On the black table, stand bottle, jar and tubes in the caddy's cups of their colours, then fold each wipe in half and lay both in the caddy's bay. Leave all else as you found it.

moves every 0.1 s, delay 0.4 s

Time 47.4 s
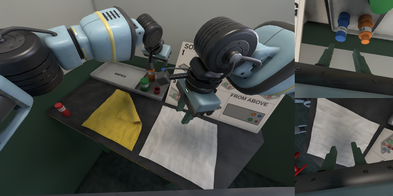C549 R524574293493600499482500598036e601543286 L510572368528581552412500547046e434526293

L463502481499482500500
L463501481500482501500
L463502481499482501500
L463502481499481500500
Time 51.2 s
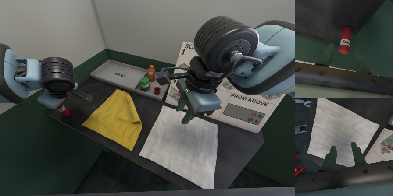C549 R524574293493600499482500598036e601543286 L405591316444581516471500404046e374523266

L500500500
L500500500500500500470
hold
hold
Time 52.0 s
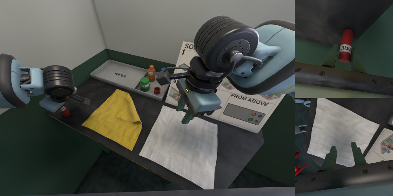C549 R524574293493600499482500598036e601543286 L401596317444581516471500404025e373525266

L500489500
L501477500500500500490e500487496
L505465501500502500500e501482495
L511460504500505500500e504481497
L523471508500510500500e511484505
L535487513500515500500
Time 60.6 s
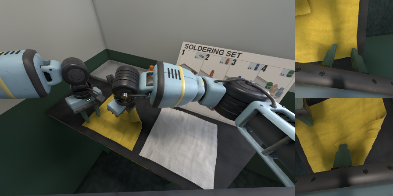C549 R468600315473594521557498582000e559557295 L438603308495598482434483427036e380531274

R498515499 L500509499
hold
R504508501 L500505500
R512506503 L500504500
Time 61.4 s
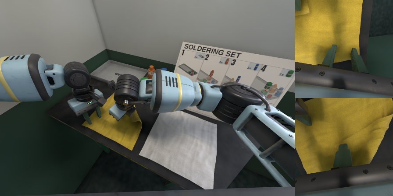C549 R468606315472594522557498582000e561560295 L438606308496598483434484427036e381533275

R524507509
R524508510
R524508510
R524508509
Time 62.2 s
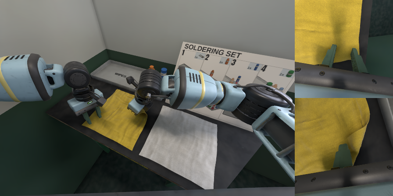C549 R485606322472593521557498582000e576560293 L438606308496598482434484427036e380533274

R524508509 L500502500
R525508509
R525508510
R525508510
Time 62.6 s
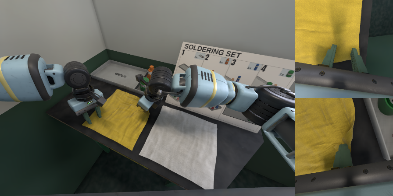C549 R494606325472593522557498582000e584560292 L438606308496598482434484427036e380533275

R522501508 L500499501
R517493506 L500493500
R508485505 L500489500
R500482502 L499488499
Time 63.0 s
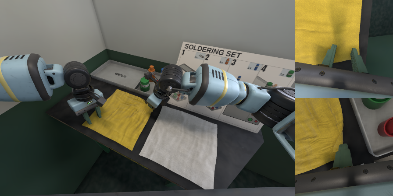C549 R502606329471593521557499582000e590560289 L438606308496598482434484427036e380533274

R498487501 L499490499
R499494501
hold
hold
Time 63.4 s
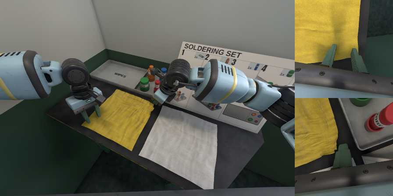C549 R506602330473594521557498582000e592557289 L438602308496598482434484427036e380531274

hold
R496499493499499499536 L503498508502498500500
R491498484498497497500 L506496518505495501500
R486496475496495495500 L508493529509492502500
R482495469495494494500 L510493537511491502500
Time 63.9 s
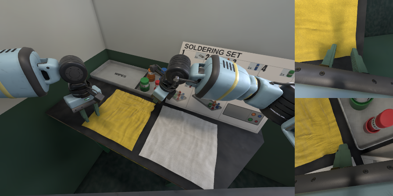C549 R506600331473594521557498582000e592556289 L438601308496598482434484427036e380531273

R479495465495493494500 L511499538512491502500e517497512
R478497463495493494500 L510508535511491502500e517500512
R480505466496494494500 L506514523507494501500e512503509
R484512473497495495500 L503516510504498500500
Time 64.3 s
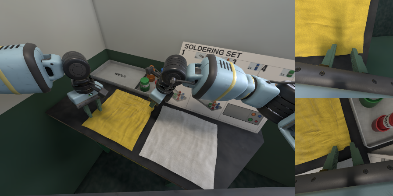C549 R500598321478596515552499586036e587555291 L441598319495600493442491419036e384530277

R490517484497496497500 L501511502
R496515494
R500509499 L500501500500500500500
hold
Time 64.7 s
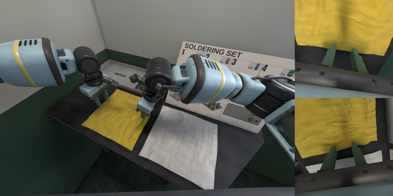C549 R493599308485599508544500590036e577554294 L444602329494600503450499414036e390531281

hold
R500500500
R500501500
R500507500 L499506499500499500500
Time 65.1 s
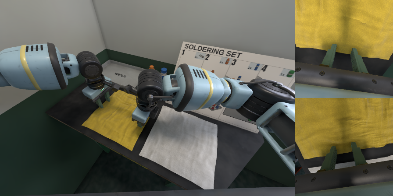C549 R491604305486599506542501591036e575557294 L444604329494600504450500414036e390531281

R500512501500499500500 L498513498
R499511501 L499512498500499500500
R499507501 L500506500
R499506501500499500500
R500505501500499500492 L500505500499500500492
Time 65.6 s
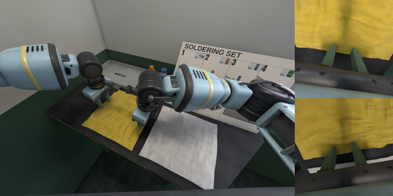C549 R491606305486599505542501591036e575558294 L444606329494600504450500413036e389533281

R500504501
L499504499499500500492
L499504499
L499504500499500501492
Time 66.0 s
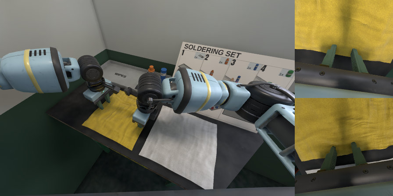C549 R491607305486599506541500591036e575558294 L444607330494600504451500413036e389533281

R500503501
R500503500499500500492 L499504499500499500492
L499504499
R499504500500500500492 L499504499499500501496
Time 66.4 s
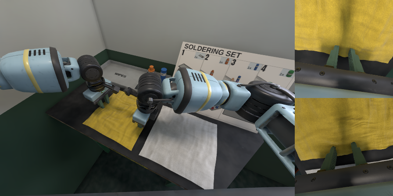C549 R491607305486599506541500591036e575558294 L444607329494600504450500413018e389533281

hold
R500504500500500500493 L500504500500500500497
R500503500
R500504500499500500497 L500503500
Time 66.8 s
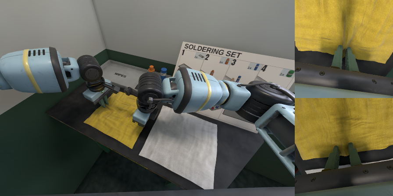C549 R491607305486599506541500591017e575558294 L444607329494600504451501413004e389533281

hold
R500504500500500500497
L500504500
hold
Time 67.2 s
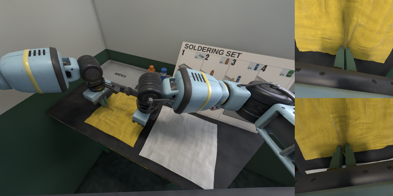C549 R491607305486599506541500591004e575558294 L444607329494600504451501413002e389533281

hold
R500492500499499500500 L500493500
R500480500 L500480500
R499464502 L500463501
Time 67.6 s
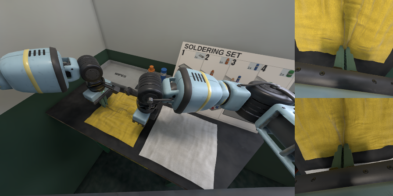C549 R491607306486599506541500591002e575558294 L444607329494600504451501413002e389533281

R498454504501499499500 L498453502
R494452513505498499500 L494451511503499500500e498475493
R488455523508499500500 L489455521507498499500
R482464534512499500500 L483464533512497499500
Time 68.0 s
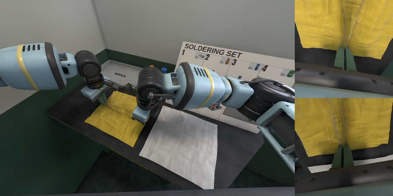C549 R491598305486599505540501591002e575554294 L444599329494600504451500413002e389530280

R478473543516499500500 L478474541515496498500
R476480547518499501500 L476480546517497498500
R476483549518499501500 L476483548517497498500e496500497
R479486550519499500500 L480485549517497497500e499500499
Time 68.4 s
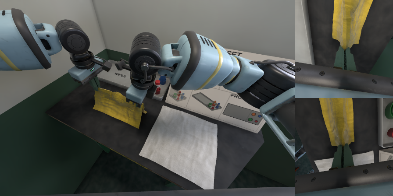C549 R486579315487598516539490592002e569542296 L439579338495599514454510412002e387521277

R483488552519499499500 L484487551518497497500e502503502
R489491555519499498500 L491493553518497496500e507508507
R496495557518499497500 L497496556518498495500e512512511
R504500557517499496500 L505501556517499494500e519516517
